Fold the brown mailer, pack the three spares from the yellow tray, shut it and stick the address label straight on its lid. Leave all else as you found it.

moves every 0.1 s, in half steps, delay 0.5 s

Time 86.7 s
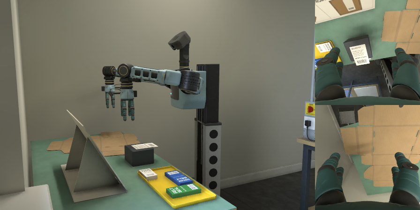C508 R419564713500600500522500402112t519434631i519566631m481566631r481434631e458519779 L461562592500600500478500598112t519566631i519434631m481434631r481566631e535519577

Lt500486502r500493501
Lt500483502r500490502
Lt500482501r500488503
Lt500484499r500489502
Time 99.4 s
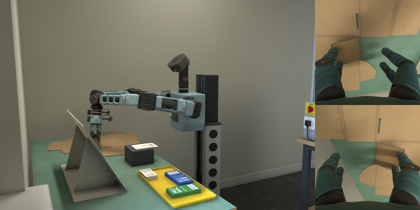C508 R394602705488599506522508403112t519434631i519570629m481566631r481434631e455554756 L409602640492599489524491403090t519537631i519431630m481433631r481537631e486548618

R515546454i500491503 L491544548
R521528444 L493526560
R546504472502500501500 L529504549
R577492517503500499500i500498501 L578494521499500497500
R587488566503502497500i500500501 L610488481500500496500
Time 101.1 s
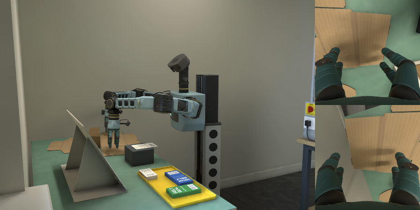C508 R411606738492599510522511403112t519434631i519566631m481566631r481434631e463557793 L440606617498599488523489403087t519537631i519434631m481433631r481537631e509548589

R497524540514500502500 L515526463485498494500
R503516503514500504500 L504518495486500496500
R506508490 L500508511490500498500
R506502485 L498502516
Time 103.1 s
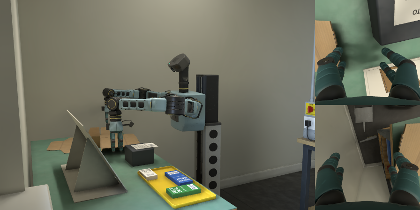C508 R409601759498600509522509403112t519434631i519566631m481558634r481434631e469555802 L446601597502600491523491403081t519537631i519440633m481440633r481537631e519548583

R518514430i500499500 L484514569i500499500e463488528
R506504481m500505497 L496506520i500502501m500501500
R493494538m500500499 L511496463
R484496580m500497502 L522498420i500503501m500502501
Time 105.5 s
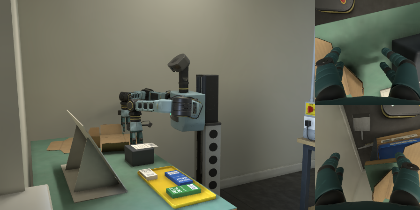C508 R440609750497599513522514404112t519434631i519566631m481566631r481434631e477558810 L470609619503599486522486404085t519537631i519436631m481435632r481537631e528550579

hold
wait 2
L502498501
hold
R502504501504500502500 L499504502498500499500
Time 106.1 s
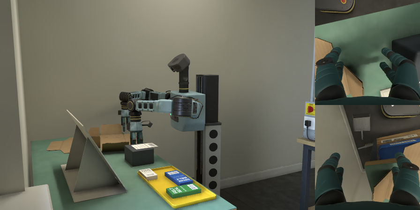C508 R439609750497599513522514403112t519434631i519566631m481566631r481434631e476558810 L470609619503599487522486404085t519537631i519436631m481435632r481537631e528550579

R500514500510502502500 L491514505490502498500
R500520496512502503500 L487520510486502496500
R499516491510502502500 L489516515
R503508488 L494508515
R505500487 L498500514
R506498490497500501500 L500498511502500501500
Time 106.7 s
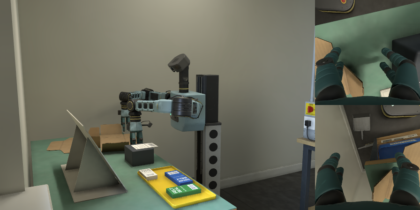C508 R439609750497599515522515404112t519434631i519566631m481566631r481434631e476558809 L469609619503599486522486404085t519537631i519436631m481435632r481537631e527550580

R503496493494500500500 L499496508506500502500
R503494499490500498500 L500494504509500504500
R502490501486500496500 L502490501514500504500
R502486501484500496500 L502486501516500504500
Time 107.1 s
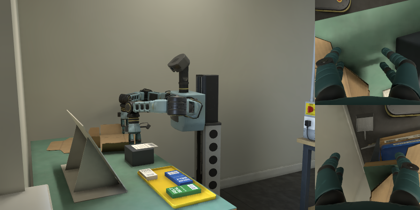C508 R439611748496598520521520404112t519434631i519566631m481566631r481434631e473558807 L467611621505598480521480404085t519537631i519436632m481437632r481537631e522549582

R503480497486500496500i500502499m500502499 L501480503514500504500
R503472493490500498500i500503499 L501474507
R505464487i500504499m500503499 L499464513
R507458479 L497456523502500501500
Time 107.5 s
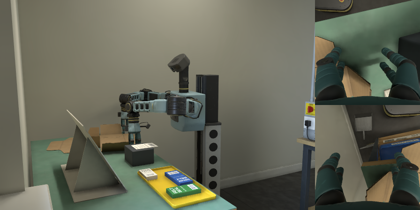C508 R439611747496599516521517404112t519434631i519564632m481565632r481434631e474558808 L467611622504599484522483404084t519537631i519437632m481437633r481537631e523550581

R509452467i500506498m500505498 L494452534
R513452453i500502499m500502499 L492452546e467468521
R515456439i500499500m500500499 L487456562
R519466423m500499500e458474444 L484468576
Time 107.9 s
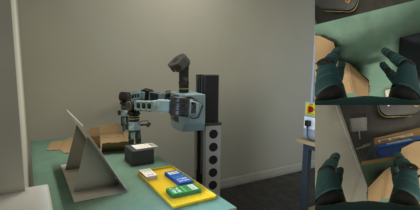C508 R440607746498600509521509403112t519434631i519563632m481563632r481434631e476558809 L467608623502600491522491403083t519537631i519438632m481439633r481537631e526550580

R523482412 L480484589
R523504408 L481504594
R524528410 L481526592
R521548418 L483548582
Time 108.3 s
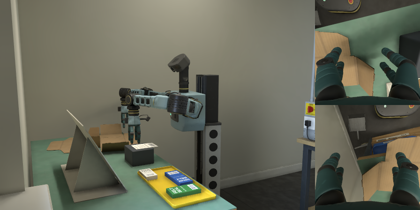C508 R441599740498600509521509403112t519434631i519568631m481567631r481434631e471555804 L466600629502600491522491403084t519537631i519437632m481435632r481537631e521545583

R519564434 L487564568
R516562442 L489564558
R516542440 L487542562
R515518443 L489518558
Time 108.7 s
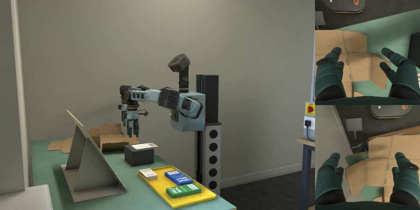C508 R444597725498600509521509403112t519434631i519566631m481566630r481434631e463552792 L462597644502600491522490403084t519537631i519437632m481435632r481537631e509541592

R511504463
R507498483 L499498517
hold
hold
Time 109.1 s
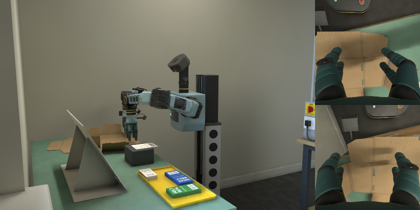C508 R447607713498600509521509403112t519434631i519566631m481566631r481434631e458555782 L460607656502600491522490403084t519537631i519437632m481435632r481537631e500543599

hold
R491498544502498501500 L512498460t500520500i500506499m500508499r500520500
R482496586504498502500 L523498419t500521500i500505499m500507499r500521500e554502442
R476494616506500502500 L533498390e576506426
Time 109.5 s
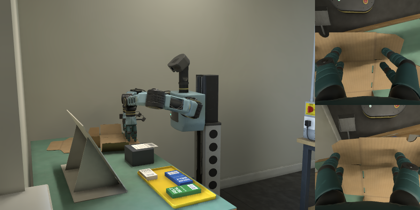C508 R448608707498600509521509403112t519434631i519566631m481566631r481434631e457555778 L458608662502600491522491403084t519537631i519437632m481435632r481537631e497543602

R476492620506500502500 L535498385498498499500e584510427
R475494617508500501500 L534498386e586516434
R475496613 L532500392e584516444
R476500605508500501500 L529502399e577518454
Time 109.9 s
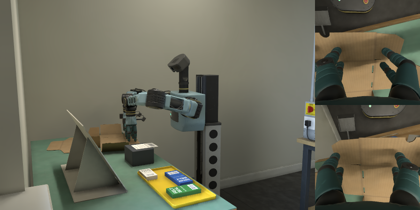C508 R448608710498600509522509403112t519434631i519566631m481566631r481434631e459555783 L459608659502600491522491403091t519546632i519439632m481438632r481544632e500544598

R479504597 L526506407e569522464
R483514582508500501500 L522516420
R487524564 L517526438
R492522536508498501500 L512526466494500498500
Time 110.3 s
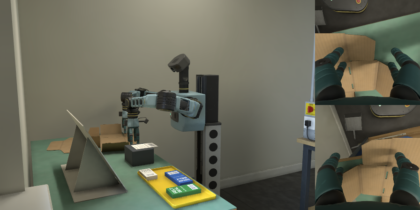C508 R443607731497599512522512403112t519434631i519566631m481566631r481434631e467556799 L464608640502600492522491403100t519558631i519442631m481442631r481557631e515546586

R497516512510500502500 L505518489490500498500
R502506494 L500508506
R505502487506500502500 L499502513
R506500485 L498500514
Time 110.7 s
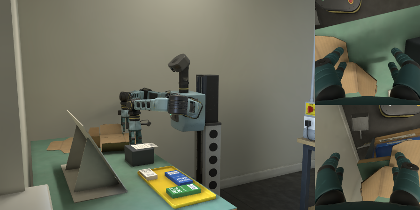C508 R440609746497599515522515404112t519434631i519566631m481566631r481434631e475558808 L468610624502600492522491403100t519558631i519442631m481442631r481558631e527550580

R505498487500500500500 L500498515
R504494491492500499500 L500494511506500502500m500499500
R502490496486500496500 L500488506510500502500
R503484497482500497500m500502500 L500482504512500503500i500498500
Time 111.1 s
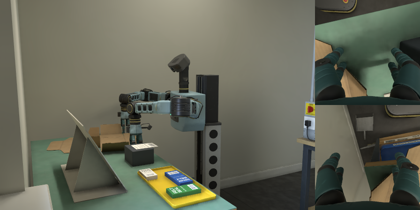C508 R439611749496598519522520405112t519434631i519566631m481566631r481434631e474558807 L469613622503599487522487403100t519558631i519442631m481442631r481558631e525550580

R504480495482500497500i500503499m500503499 L500474506i500497500
R505470489i500504499m500504499 L499466513i500496499m500496499
R505462483i500505498 L496456520498500499500i500495499
R509454473496500498500m500506498e487476484 L494450530m500495499
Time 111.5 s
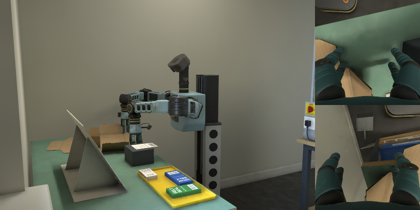C508 R439611747496598518522519404112t519434631i519564632m481564632r481434631e474558807 L468612624503599489523488403097t519558631i519444631m481444631r481558631e525550580

R512452462i500506497e478474474 L492450540i500493499m500494499
R515454443i500507497m500507497 L487454557i500492498m500493498
R520460426i500507497m500508497 L483460573m500492498
R523474412i500507497 L478476590i500490497m500491498
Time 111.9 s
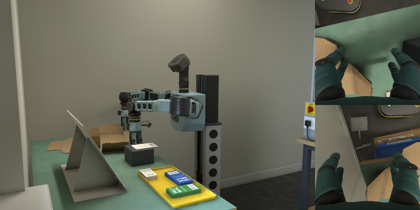C508 R440607746497600510523510403112t519434631i519563632m481563632r481434631e475557808 L468608625502600493523492403096t519558631i519445632m481445632r481558631e525549580

R524488406 L476492599m500492498e426470554
R526512407i500500501 L479512597i500495498e429478557
R525534413i500498501 L482534590i500497499
R521556429i500497502m500500499 L485556572i500499500m500499500
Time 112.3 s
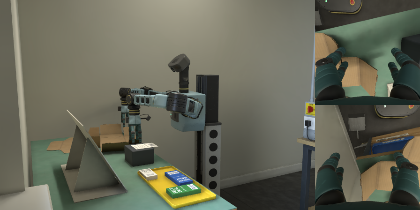C508 R442599738498600508522509403112t519434631i519565631m481565631r481434631e470553803 L467599632502600492523492403095t519558631i519446632m481446632r481558631e519544584

R516566440i500497501 L488566560i500501501
R516550442m500499500 L486550559i500504501m500501500
R518526440m500499501 L487524562m500502500
R515506454m500498501 L491506548i500504501
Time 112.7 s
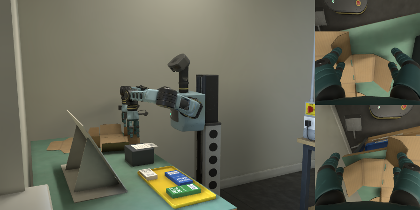C508 R445598723498600509522509403112t519434631i519569630m481569630r481434631e462552790 L462599648503600491523490403104t519558631i519438630m481438630r481558631e506540594

Rm500498501 Lm500503501
Rm500498501
R503498499 L502498501
hold
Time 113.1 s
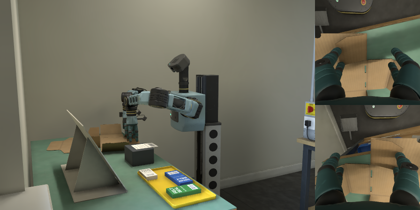C508 R448608711498600509523509403112t519434631i519566631m481569630r481434631e458555781 L460608660503600491523491403103t519558631i519439630m481438630r481558631e498542602

hold
hold
hold
hold
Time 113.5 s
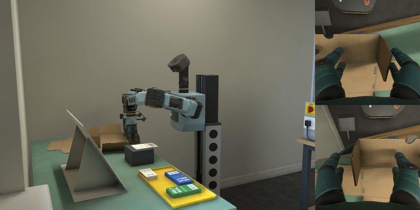C508 R449608707498600508523509403112t519434631i519566631m481567631r481434631e457555778 L459609664502600491523491403100t519558631i519442631m481441631r481558631e496542604

R496494505t500507500i500493500m500493500r500507500 L464500487502500501500t500507500i500493500m500493500r500507500
R489490511496500500500t500512500i500488500m500488500r500512500 L427500476504500502500t500508500i500492500m500492500r500508500
R485486515t500512500 L399500473506500502500r500507500
R484484517494500500500t500511499i500489499m500489499r500511499 L389500480507500503500m500497500
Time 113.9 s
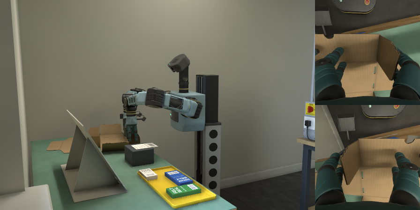C508 R449608707498600508523508403112t519434631i519566631m481566631r481434631e457555778 L459609664502600492523491403100t519558631i519442631m481442631r481558631e496542604

R486484518494500498500t500511500i500489500m500489500r500511500 L390504498507500503500
R487484516494500498500t500511500i500489500m500489500r500511500 L395508519507500505500
R487484516494500498500t500512500i500488500m500488500r500512500 L410514549507500505500
R487484516494500500500t500512500i500489500m500489500r500511500 L430522569507500505500
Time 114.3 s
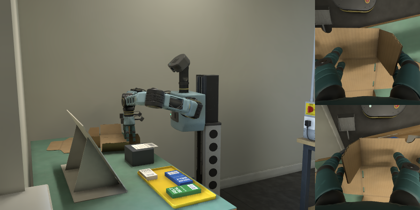C508 R448607708498600507523507403099t519443631i519558632m481559632r481442632e458555780 L451609662502600493523493403112t519565631i519436631m481435631r481564631e494544605

R487484516t500512500i500489500m500489500r500511500 L460530559
R487484516496500500500t500512500i500488500m500488500r500512500 L484538534
R492488510t500510500i500488500m500488500r500512500 L497528512
R497492503498500499500t500505500i500490500m500489500r500510500 L501516503
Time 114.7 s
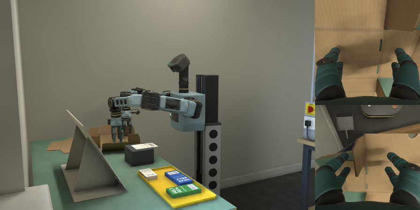C508 R445605710499600504523504403074t519456631i519546631m481546631r481454631e459554784 L433610662502600497523497403112t519566631i519434631m481434631r481566631e487548615

Rt500503500i500495500m500494500r500505500
Rt500503499i500496499m500496499r500504499
Rt500508498i500489497m500490497r500511497
Rt500501500i500498500m500499500r500502500 Lr500498501
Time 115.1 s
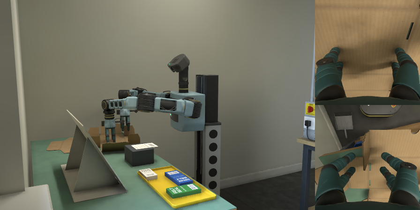C508 R442602713500600500523501403047t519470631i519533631m481534631r481467631e460554787 L425614671501600500523500403112t519566631i519434631m481434631r481567631e484551622

Lt500498501
Rt500503501i500498501m500498501r500502501
Rt500504500 Li500499500r500497501
Rt500505500i500495500m500495500r500505500
